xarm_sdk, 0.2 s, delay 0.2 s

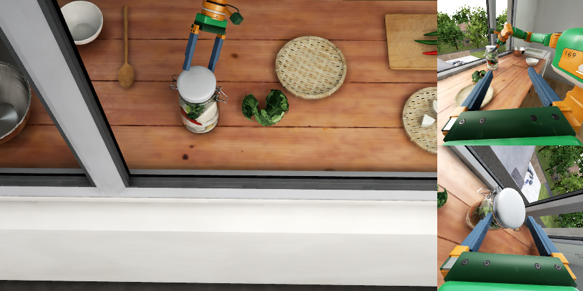R 419 -481 1055, 37 -73 -58, -29 -68 68, 77. L 408 70 1100, -23 -97 -7, -96 22 15, 80. Camera 1081 -1009 2533, -29 26 -92, 69 72 -2
right.set_servo_cartesian([418.7, -481.4, 1055.2, 130.4, -27.4, 5.3])
right.set_gripper_position(823)
left.set_servo_cartesian([407.5, 69.9, 1100.4, 114.5, -80.3, -37.4])
left.set_gripper_position(850)

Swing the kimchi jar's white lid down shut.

right.set_servo_cartesian([417.9, -474.8, 1054.1, 130.5, -27.3, 5.3])
left.set_servo_cartesian([407.7, 69.8, 1100.3, 114.4, -80.4, -37.3])
